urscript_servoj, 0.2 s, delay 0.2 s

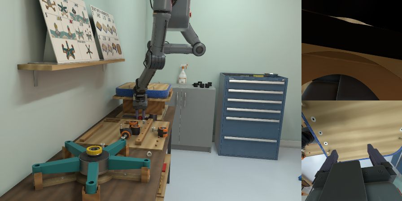R joints -43 16 -2 141 58 -102 -45, 170 -330 312, 0 0 -100, 0 -100 0, 94. L joints 4 -4 -63 55 -9 -54 -19, 212 -105 22, 0 -13 -99, -100 -2 0, 32. Torso joints 661. Base. Camera -98 1544 474, 14 -97 -19, -99 -15 3
servoj([-0.7581, 0.2790, -0.0389, 2.4619, 1.0205, -1.7758, -0.7886]) # right
rq_move(0) # right
servoj([0.0755, -0.0763, -1.0993, 0.9655, -0.1521, -0.9432, -0.3229]) # left
rq_move(168) # left
set_torso([0.661])
set_base([0.000, 0.000, 0.0000])

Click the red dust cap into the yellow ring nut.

servoj([0.0673, -0.0604, -1.0952, 1.0104, -0.1586, -0.9707, -0.3196]) # left
rq_move(255) # left
